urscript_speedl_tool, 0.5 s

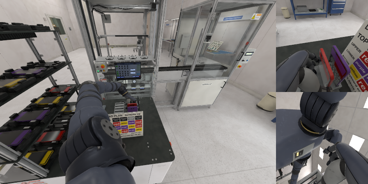R 226 290 -113, -64 15 75, -52 -80 -29, 70, tips 15 -12 123, 15 101 125, 6 43 74, -10 40 66, -21 39 60. L -49 557 548, 0 80 -60, -99 -10 -12, 46, tips 15 -6 125, 14 -91 125, 7 -43 67, -9 -40 60, -21 -39 54. Base. Head 57 34. Camera 643, 0 57 82, 100 0 0

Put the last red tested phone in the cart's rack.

speedl(in_tool([0.000, 0.000, 0.000, 0.00, 0.00, 0.00]), a=5) # right
rq_move(70) # right
set_thumb([0.000, 0.000, 0.000]) # right
set_index([0.000, 0.000, 0.000]) # right
set_middle([0.000, 0.000, 0.000]) # right
set_ring([0.000, 0.000, 0.000]) # right
set_little([0.000, 0.000, 0.000]) # right
speedl(in_tool([0.089, 0.014, -0.120, 0.00, 0.00, 0.00]), a=5) # left
rq_move(173) # left
set_thumb([0.000, 0.000, 0.000]) # left
set_index([0.000, 0.000, 0.000]) # left
set_middle([0.000, -0.002, -0.008]) # left
set_ring([-0.001, -0.003, -0.005]) # left
set_little([-0.001, -0.002, -0.003]) # left
set_base([0.000, 0.000, 0.000])
set_head([0.00, 0.00])
